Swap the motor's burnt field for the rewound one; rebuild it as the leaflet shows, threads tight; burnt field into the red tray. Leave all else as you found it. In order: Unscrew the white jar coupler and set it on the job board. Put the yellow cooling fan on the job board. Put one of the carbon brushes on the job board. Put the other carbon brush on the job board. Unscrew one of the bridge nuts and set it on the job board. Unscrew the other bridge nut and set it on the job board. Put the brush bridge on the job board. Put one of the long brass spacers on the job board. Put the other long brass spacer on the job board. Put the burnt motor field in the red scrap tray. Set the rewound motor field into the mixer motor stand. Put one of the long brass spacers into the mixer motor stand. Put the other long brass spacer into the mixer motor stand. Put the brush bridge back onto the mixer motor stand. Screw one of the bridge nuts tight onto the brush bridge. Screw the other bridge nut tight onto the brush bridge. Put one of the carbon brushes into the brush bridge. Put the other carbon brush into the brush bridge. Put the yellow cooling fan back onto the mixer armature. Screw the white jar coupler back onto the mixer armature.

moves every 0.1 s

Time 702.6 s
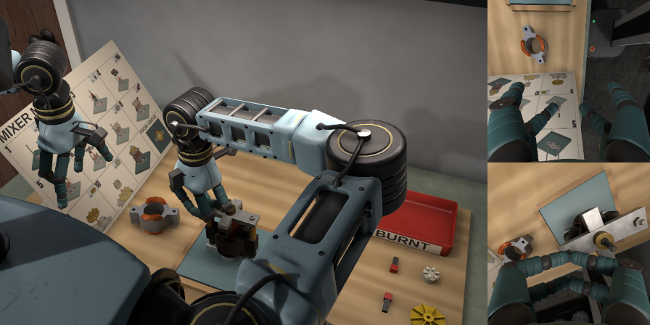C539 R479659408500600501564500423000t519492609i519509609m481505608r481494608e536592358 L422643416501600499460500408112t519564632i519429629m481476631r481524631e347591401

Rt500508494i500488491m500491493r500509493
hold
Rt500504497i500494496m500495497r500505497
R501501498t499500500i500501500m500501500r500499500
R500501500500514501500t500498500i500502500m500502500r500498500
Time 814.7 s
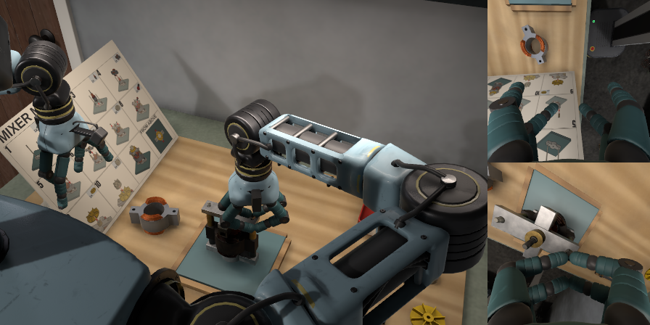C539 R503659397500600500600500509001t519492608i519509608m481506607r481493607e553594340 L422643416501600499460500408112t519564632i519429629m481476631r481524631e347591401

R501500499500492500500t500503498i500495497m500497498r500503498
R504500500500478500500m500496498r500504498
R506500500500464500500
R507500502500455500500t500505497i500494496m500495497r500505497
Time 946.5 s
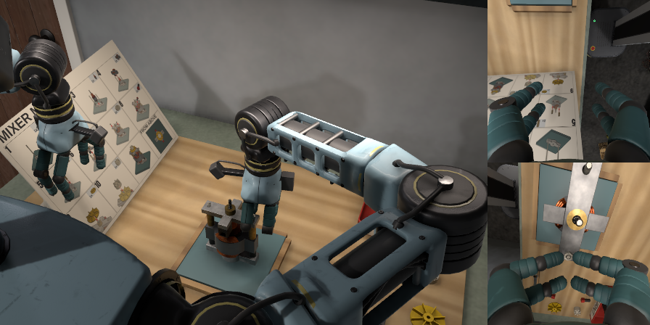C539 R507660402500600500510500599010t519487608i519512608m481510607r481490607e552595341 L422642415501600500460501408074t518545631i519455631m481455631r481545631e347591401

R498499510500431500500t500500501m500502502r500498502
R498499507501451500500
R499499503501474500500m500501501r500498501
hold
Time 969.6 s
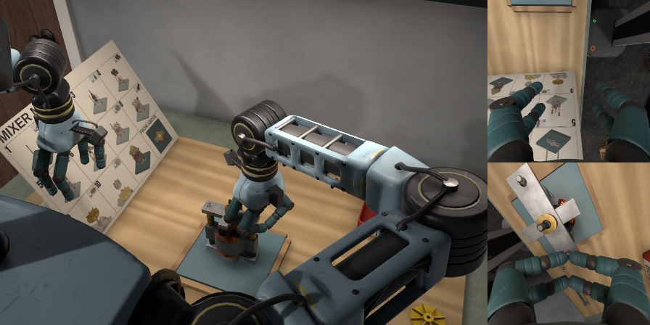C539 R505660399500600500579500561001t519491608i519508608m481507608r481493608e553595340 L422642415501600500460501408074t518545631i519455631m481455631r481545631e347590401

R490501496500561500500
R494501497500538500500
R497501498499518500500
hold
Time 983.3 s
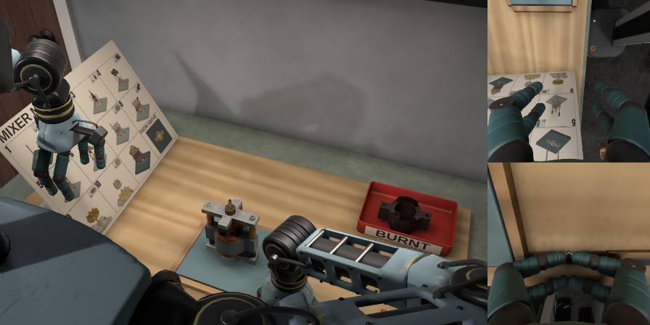C539 R517694370500600500592500460005t519490609i519511609m481507609r481493609e562607317 L422642416501600500460501408074t518545631i519455631m481455631r481545631e347591401

Ri500495498m500498498
hold
R500499499r500502498
R500495499
R500485499
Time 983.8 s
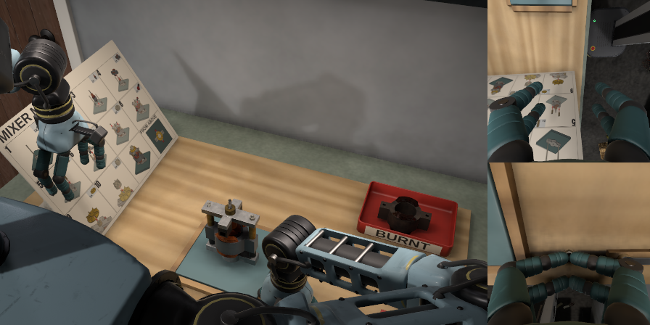C539 R516693370500600500592500460001t519492608i519509608m481506608r481493608e562607317 L422642416501600500460501408074t518545631i519455631m481455631r481545631e347591401

R500470499t500502498i500496498m500497498r500503498e502486495
R499456499t500503498m500496498e503483491
R499445499i500495497m500496497r500504497e503480490
R499440499t500504498m500495497r500505497
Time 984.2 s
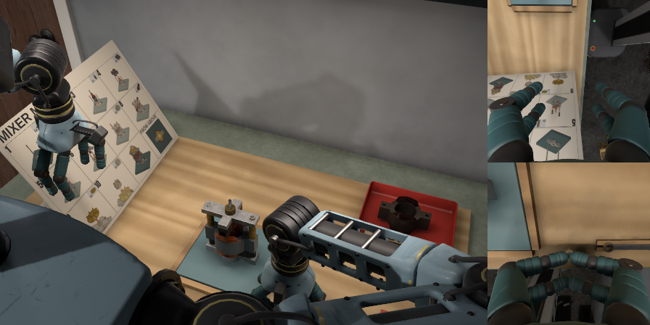C539 R516681370500600501592500460001t519492608i519509608m481506608r481494608e563602314 L422642415501600500460501408074t518545631i519455631m481455631r481545631e347591401

R500437499t500504497i500494496
R499436500499500500500t500505497i500493496m500494496r500506496
R496435502499501500500
R487442512499504500500
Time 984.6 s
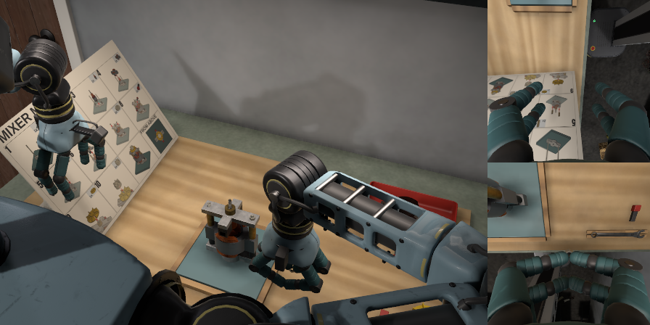C539 R516659371500600501591500460000t519492609i519509609m481505608r481494607e563596310 L422642415501600500460500408074t518545631i519455631m481455631r481545631e347591401

R472455526499510500500i500492494r500506496
R457471541499514500500e481479564
R447485551499518500500e471482575
R442494555500519500500e462486576
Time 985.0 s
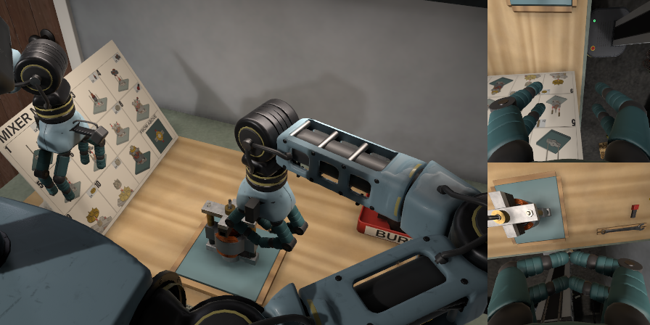C539 R505647382500600499585499447000t519493608i519509609m481505608r481494607e558590328 L422642416500600500460501408074t518545631i519455631m481455631r481545631e347591401

R440498556501520500500e456492571
R440502554501520501500e451496564
R443506552501519501500
R454515542502515501500
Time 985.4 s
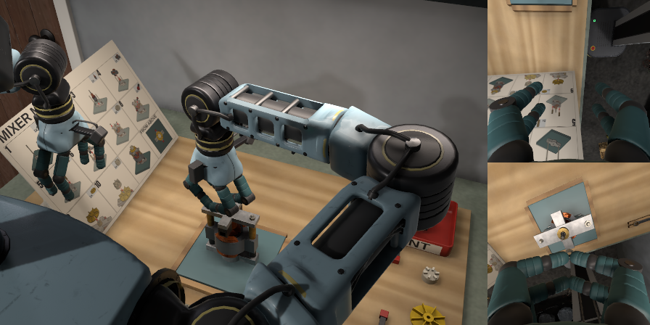C539 R486648401500600498571499429000t519493608i519509609m481505608r481494607e543588351 L422642416501600500460501408074t518545631i519455631m481455631r481545631e347591401

R472527525502509500500
R488530510
hold
R501510499
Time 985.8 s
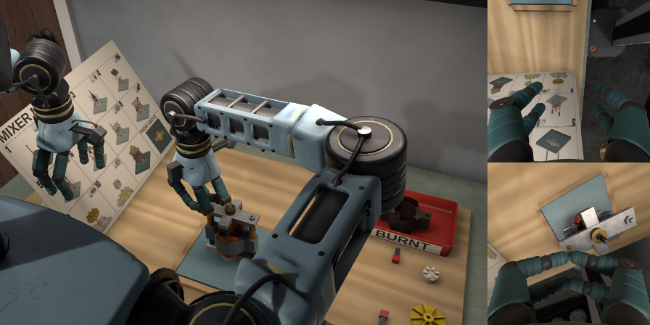C539 R478656408501600499565499424000t519493608i519509609m481505608r481494607e535591358 L422642416501600500460501408074t518545631i519455631m481455631r481545631e347591401

hold
hold
hold
R500502499
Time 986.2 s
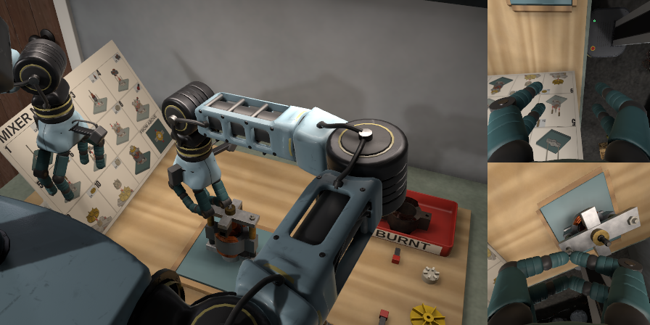C539 R478657408500600500565500424000t519493608i519509609m481505608r481494607e536592358 L422642416501600500460501408074t518545631i519455631m481455631r481545631e347591401

R501504499i500491493
R501506499
R500506499500504500500
R498504502500525500500
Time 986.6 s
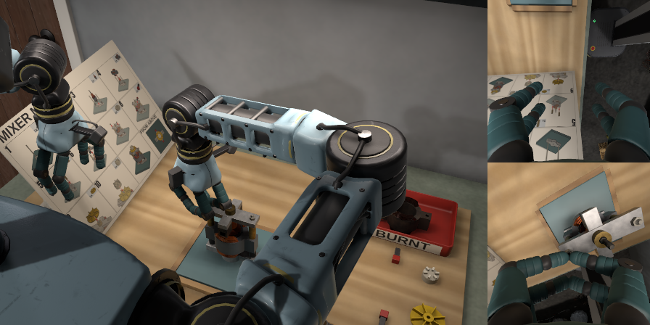C539 R478658408500600500564500423000t519492609i519509609m481505608r481494607e535592358 L422642416501600500460501408074t518545631i519455631m481455631r481545631e347591401

R497503506500549501500
R497503509500566501500
R499502510500574500500
R501502511500577500500
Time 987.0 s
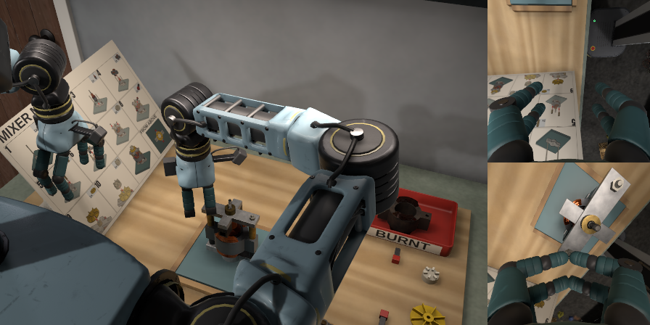C539 R477658411500600500505500400000t519492609i519509609m481505608r481494607e533592360 L422642415501600500460501408074t518545631i519455631m481455631r481545631e347591401

R504502510500577500500e493495504
R506502509500577500500
R508502507500577500500
R510502505501578500500
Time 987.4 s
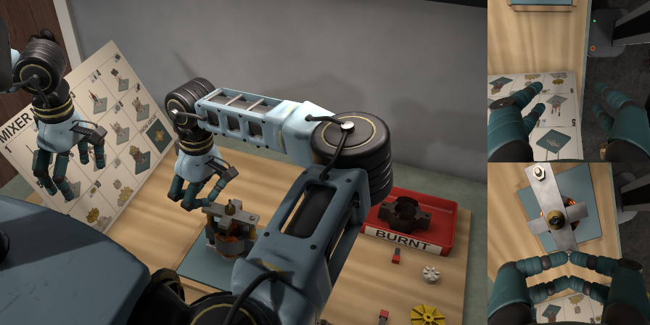C539 R479659415500600500426500433000t519492609i519509608m481505608r481494607e532591361 L422642416501600500460501408074t518545631i519455631m481455631r481545631e347591401

R511502503501574500500
R508502501501553500500
hold
R501502499500511500500
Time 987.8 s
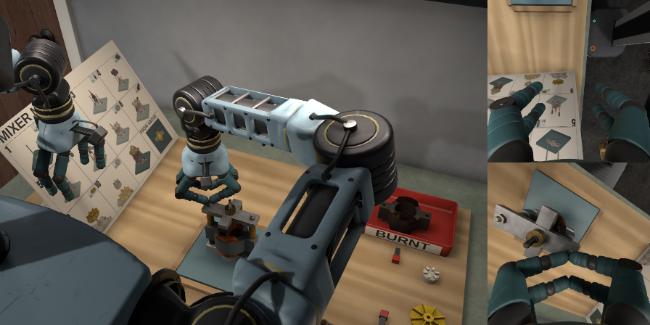C539 R482659416500600500400500493000t519492609i519509608m481505608r481494607e532590360 L422642415501600500460501408074t518545631i519455631m481455631r481545631e347591401

hold
hold
hold
Rt500503499i500496497m500497498r500503498
R499502498501495500500t500499500i500499500m500499500r500499500
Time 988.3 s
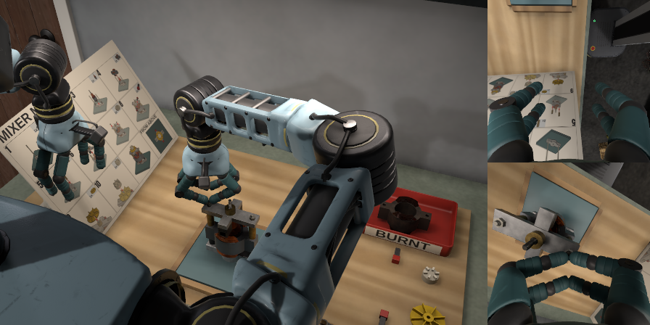C539 R482659416500600500400500496000t519492609i519509608m481505608r481494607e532590360 L422642415501600500460501408074t518545631i519455631m481455631r481545631e347591401

R496502497501475500500t500498500i500502500m500502500r500498500
R492502496500452500500t500495500i500505500m500504500r500496500
R490502494500435500500
R490501492500427501500
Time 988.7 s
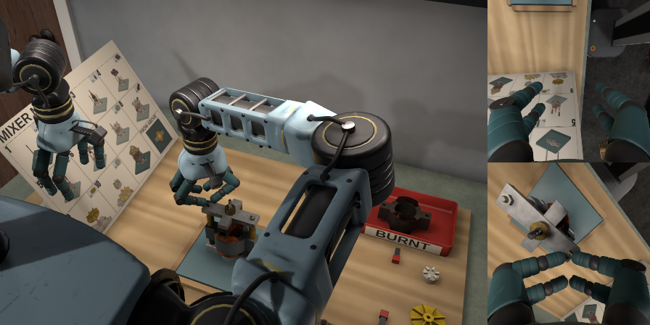C539 R480659415501600500407500463006t519489608i519511608m481508608r481491608e532591360 L422642416501600500460501408074t518545631i519455631m481455631r481545631e347591401

R492500490500424501500i500501500
R495499488500423500500
R497499487500423500500m500503500r500498500
R499499487500423500500r500498501e506501496
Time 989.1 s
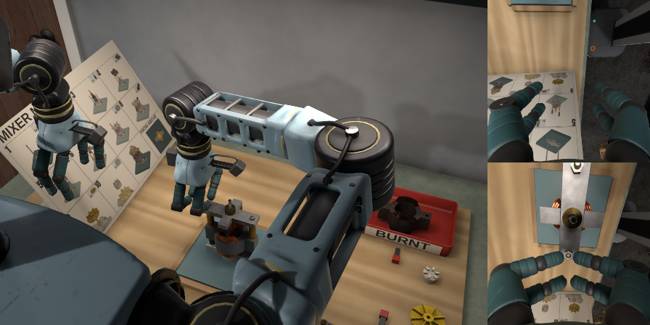C539 R477659412500600500480500402010t519487609i519513608m481510608r481489608e533593360 L422642416501600500460501408074t518545631i519455631m481455631r481545631e347591401

R502500487500424500500i500500501m500503501r500498501e506500496
R504500488500428500500
R504500491500448500500
hold
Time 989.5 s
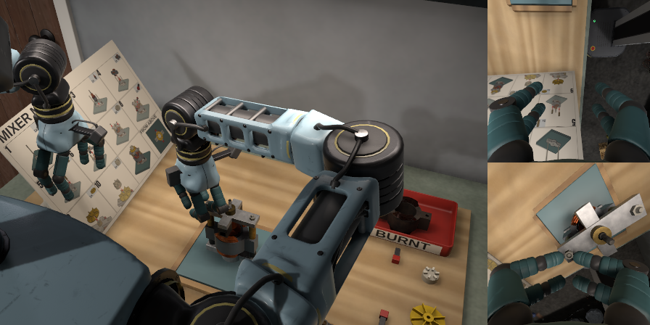C539 R478659408500600500558500418010t519487609i519513609m481513609r481488609e535593358 L422642416501600500460501408074t518545631i519455631m481455631r481545631e347591401

hold
hold
hold
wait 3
R501500498
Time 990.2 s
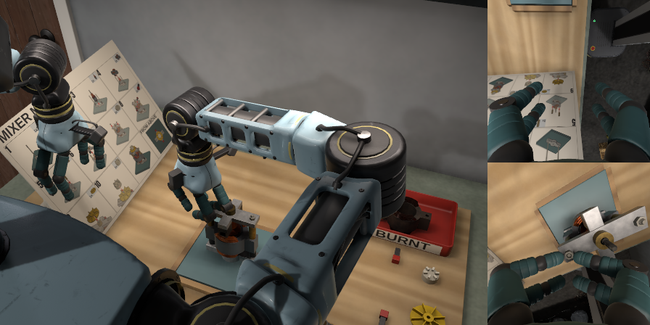C539 R479659408500600500565500424010t519487609i519513609m481513609r481488609e535593358 L422642416501600500460501408074t518545631i519455631m481455631r481545631e347591401

hold
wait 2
Rt500504500i500495499m500495500r500505500
Ri500495499
Rt500504500i500495500m500495500r500505500
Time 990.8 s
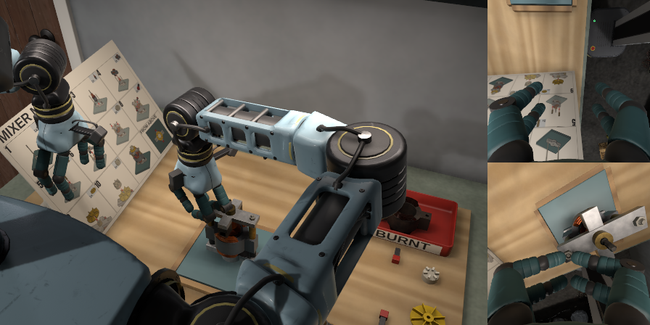C539 R479659408500600500565500424005t519489609i519510609m481509609r481491609e536593358 L422642416501600500460501408074t518545631i519455631m481455631r481545631e347591401

Rt500499500i500501500m500495500r500505500
Rt500501500i500499500m500499500r500501500
Rt500503498i500495496m500497497r500503497
R500500500500512500500i500495497
R498499503500534500500i500495497
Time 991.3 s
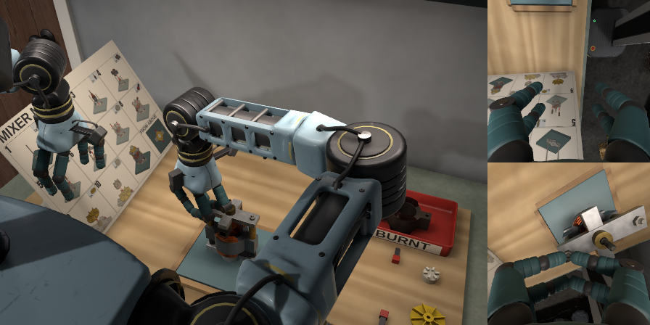C539 R479659408500600500562500422003t519490608i519509608m481507608r481494608e536593358 L422642416501600500460501408074t518545631i519455631m481455631r481545631e347591401

R497500507500555500500
R497501509500567500500i500498500r500502499
R499501510501571500500i500498499m500497498
R502501510501573500500
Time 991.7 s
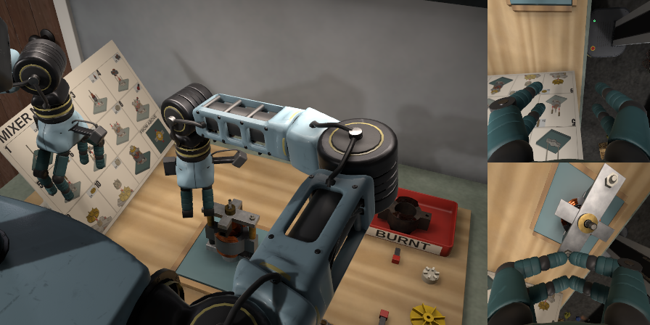C539 R478659411500600500498500400001t519491608i519508608m481507608r481494608e533592360 L422642416501600500460501408074t518545631i519455631m481455631r481545631e347591401

R504501510501573500500t500503499i500497499r500503498e494495503
R507501509500573500500
R509501507500573500500t500503498i500496498m500495497r500505497
R511501505500573501500t500504498i500495497
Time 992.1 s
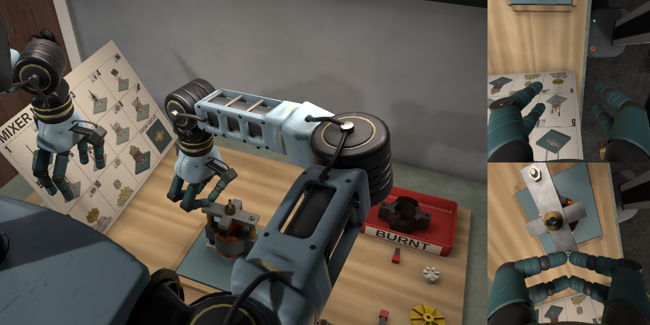C539 R479659415501600500424500435001t519491608i519508608m481506608r481494608e532591360 L422642416501600500460501408074t518545631i519455631m481455631r481545631e347591401

R510501503501560500500i500494496m500494496r500506496
R507501501501538500500
Rt500505497i500493496m500493495r500507495
hold
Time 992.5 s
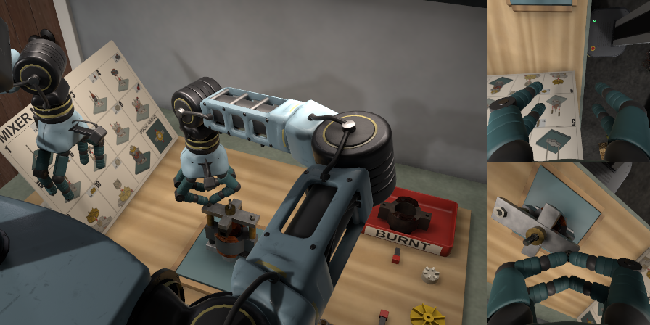C539 R481659416500600500402500482001t519491608i519508608m481506607r481495607e532590360 L422642416501600500460501408074t518545631i519455631m481455631r481545631e347591401

Rt500506496i500492495m500492494r500508494
hold
Rt500505497i500493496m500494496r500506496
Rt500502499i500498499m500498499r500502499
R500501498500495500500t500499500i500501500m500501500r500499500
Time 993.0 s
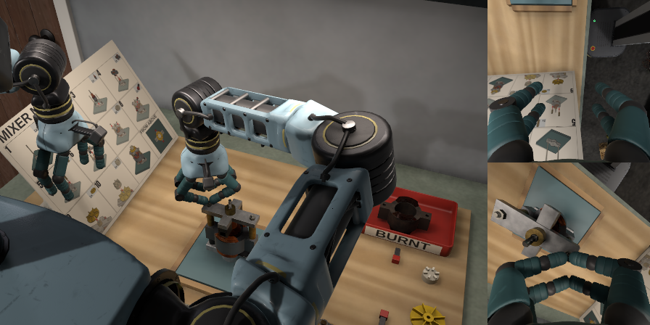C539 R481659416500600500401500483001t519491608i519508608m481506608r481494608e532590360 L422642416501600500460501408074t518545631i519455631m481455631r481545631e347591401

R497501497500476500500t500496500i500503500m500503500r500497500
R494501495500454500500i500504500m500503499r500497499
R492500493500438500500
R492500491500431501500t500499500
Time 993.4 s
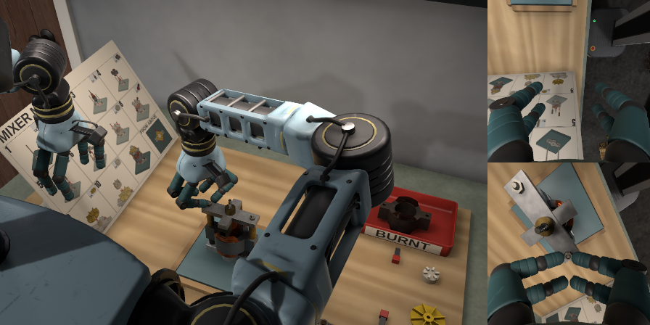C539 R479659414501600500423500437008t519487608i519511608m481509607r481491607e532591360 L422642416501600500460501408074t518545631i519455631m481455631r481545631e347591401

R493499490500429501500t500501500m500503500r500497500
R495499489501428500500t500500501i500501501m500503501r500497501
R498499488501428500500r500497501
R500500487500427500500
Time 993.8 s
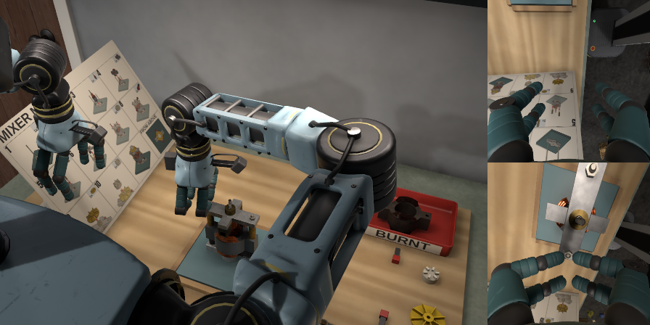C539 R478659411500600500495500400009t519487609i519512608m481512608r481489608e533593360 L422642416501600500460501408074t518545631i519455631m481455631r481545631e347591401

R503500487500427500500m500501501e508502495
R504500488500431500500r500499501e507499495
R504499492500451500500
hold
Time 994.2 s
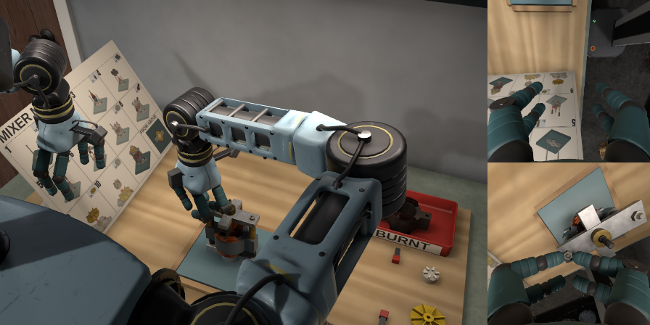C539 R479659408500600500558500419009t519487609i519512608m481512609r481488609e536593358 L422642416501600500460501408074t518545631i519455631m481455631r481545631e347591401

hold
R500500498
hold
hold
Rt500505500i500496500m500495500r500505500
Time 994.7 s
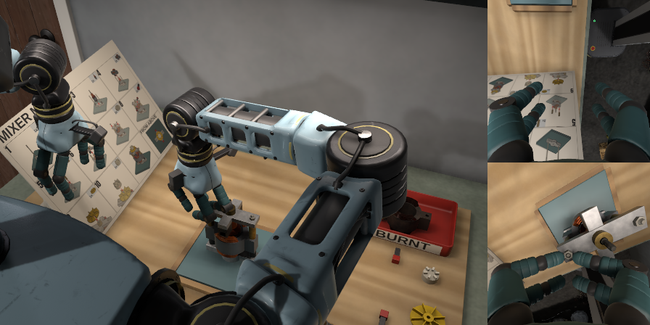C539 R479659408500600500565500424009t519487609i519512608m481512609r481488609e536592358 L422642416501600500460501408074t518545631i519455631m481455631r481545631e347591401

hold
Rt500501500i500496500
Rt500498499i500501500m500495500r500505500
Rt500502499i500498499m500499499r500501499
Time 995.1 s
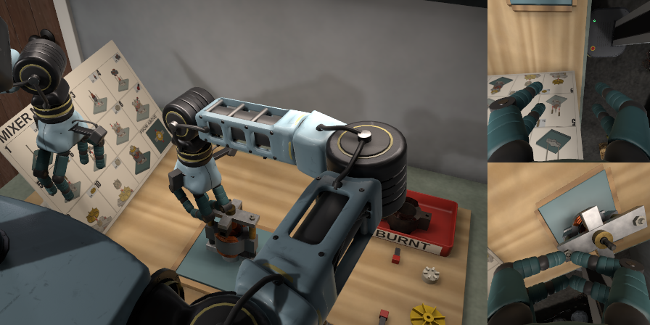C539 R479659408500600500565500424006t519489609i519510609m481507609r481493609e536592358 L422642416501600500460501408074t518545631i519455631m481455631r481545631e347591401

Rt500504498i500496498m500497498r500503498
R500500501500512500500
R498500504500534500500
R497501507500555500500r500502498
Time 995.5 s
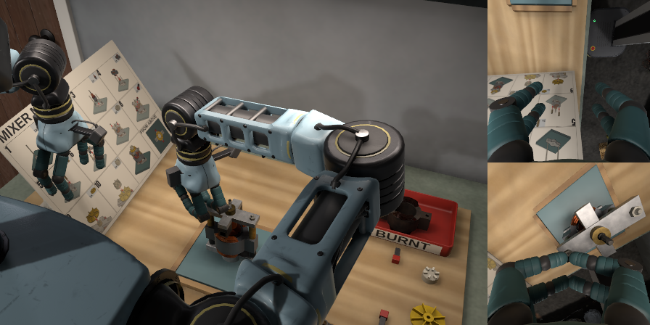C539 R478659409500600500547500412001t519491608i519508608m481507608r481493608e535592358 L422642415501600500460501408074t518545631i519455631m481455631r481545631e347591401

R498501509500567501500
R500501510500572501500
R502501510500573500500
R505501509500573500500
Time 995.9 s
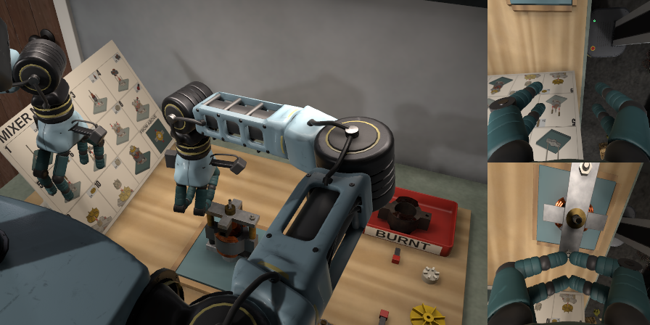C539 R478659413500600500468500405001t519491608i519508608m481506608r481494608e533592360 L422642416501600500460501408074t518545631i519455631m481455631r481545631e347591401

R507501508500573500500
R509501507501573500500e499496500
R510501505501573500500e500494499
R509501503501561500500t500503499i500497498m500497498r500503498
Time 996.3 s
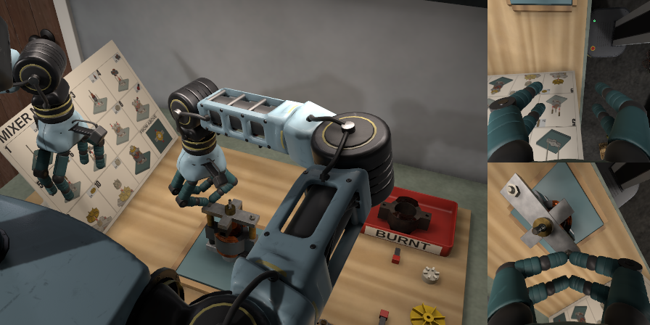C539 R480659415500600500408500460001t519491608i519508608m481506608r481494608e532591360 L422642416501600500460501408074t518545631i519455631m481455631r481545631e347591401

R506501500500539500500
Rt500504499i500495497m500496497r500504497
hold
R501501498t500504498i500494496m500495496r500506496
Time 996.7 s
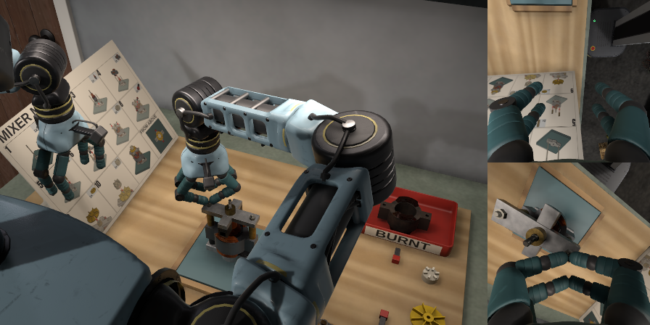C539 R481659416500600499401500483001t519492608i519508608m481506608r481494608e532590360 L422642416501600500460501408074t518545631i519455631m481455631r481545631e347591401

hold
R500501498501500500500i500494496r500505497
Rt500501499i500498499m500498499r500501499
R500501498501496500500t500499500i500501500m500501500r500498500
R497501497501476500500t500497500i500504500m500504500r500496500
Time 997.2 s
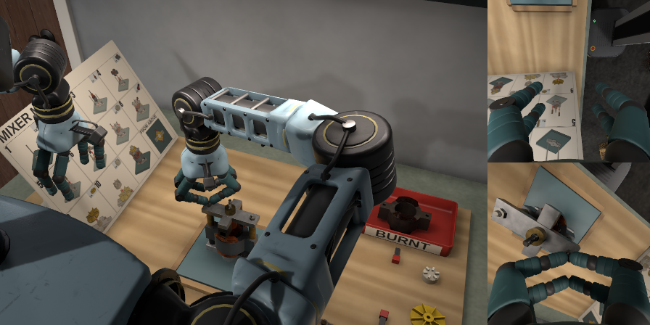C539 R481659416500600500402500480001t519491608i519509607m481507608r481493608e532590360 L422642416501600500460501408074t518545631i519455631m481455631r481545631e347591401

R494501495500454500500t500496500r500496500
R492500493500438500500
R491500492500431501500
R493499490500429501500m500502500r500498500
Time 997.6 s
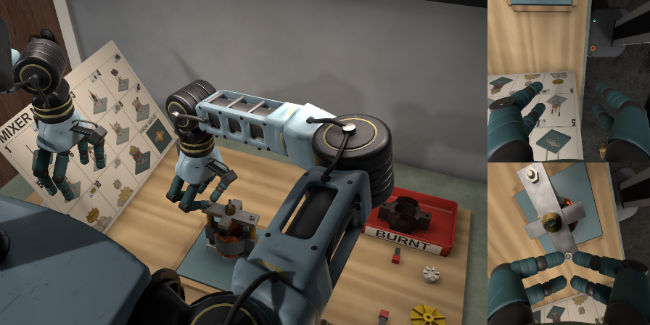C539 R479659414500600500437500422009t519487608i519512608m481510608r481490608e532591360 L422642416501600500460501408074t518545631i519455631m481455631r481545631e347591401

R495500489500428500500t500500501i500500501m500503501
R498499488500428500500
R500500487500427500500i500500501r500499501
R503500487500428500500r500499501
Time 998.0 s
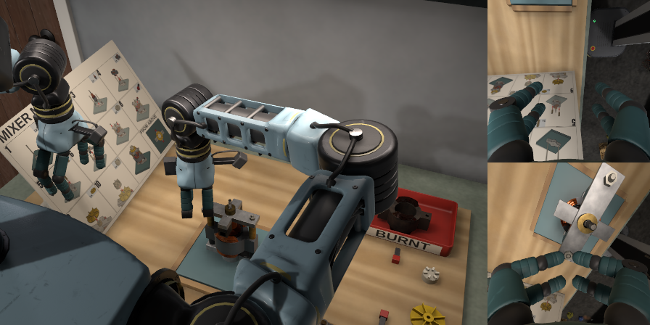C539 R478659410500600500517500401009t519487609i519512609m481512608r481488608e534593360 L422642416501600500460501408074t518545631i519455631m481455631r481545631e347591401

R504500488500431500500i500501500e507499495
R503499491500451500500e504499497
R502499495t500499500
R501500497500490501500
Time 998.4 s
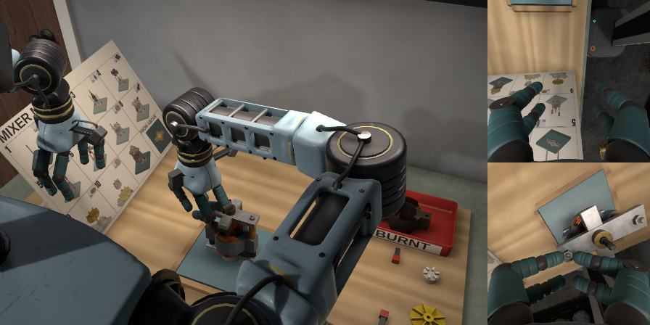C539 R479659408500600500564500423010t519487609i519513609m481512608r481488609e536593358 L422642416501600500460501408074t518545631i519455631m481455631r481545631e347591401

hold
hold
hold
hold
Rt500505500i500495500m500496501r500505500
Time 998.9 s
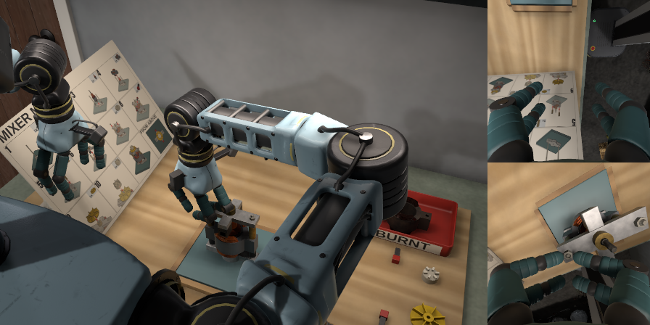C539 R479660408499600500565500424011t519487609i519513609m481512608r481488609e536593358 L422642416501600500460501408074t518545631i519455631m481455631r481545631e347591401

hold
Rt500505500i500495500m500495500
Rt500499500i500501500m500495500r500505500
Rt500501499i500499499m500499500r500501500
Rt500504497i500495496m500497497r500503497
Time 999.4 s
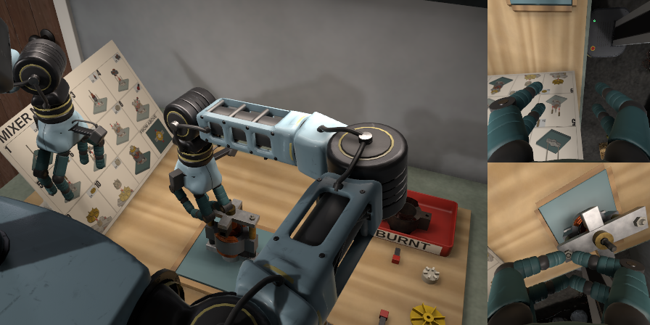C539 R479659408500600500565500424006t519489610i519511609m481507609r481493609e536593358 L422642416501600500460501408074t518545631i519455631m481455631r481545631e347591401

R500500500500513500500i500495497
R498499504500535499500
R497500507500556499500t500502500r500502499
R498500509500567500500i500498500m500498499
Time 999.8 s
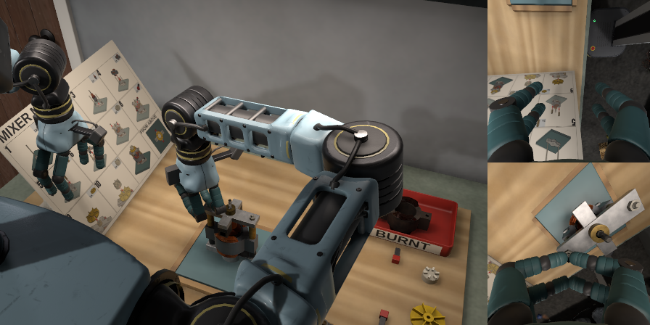C539 R478659409500600500538500407001t519491608i519508608m481507608r481494607e534593359 L422642416501600500460501408074t518545631i519455631m481455631r481545631e347591401

R500500510500571500500
R502501510501572500500
R504501509501572500500e495497503
R507501508501573500500e496495502
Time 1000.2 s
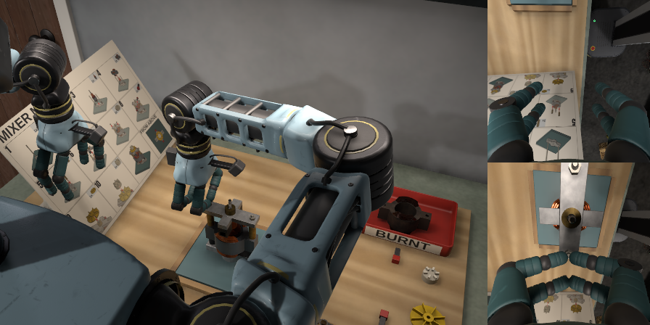C539 R478659413501600500457500410001t519491609i519508608m481507608r481494608e532592360 L422642416501600500460501408074t518545631i519455631m481455631r481545631e347591401

R509501507500573501500
R510501505500573501500
R509501503501560500500
R506501500501537500500
